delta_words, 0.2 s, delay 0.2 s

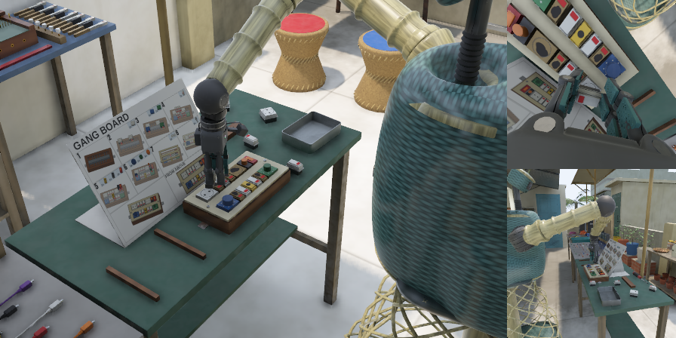R -113 982 1341, 1 100 0, -13 0 -99, 41. Base. Camera 1905, -1 59 81, 100 2 0

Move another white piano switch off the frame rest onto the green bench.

R right 40 up 12 away 92 cw 11 close 10 B500500500
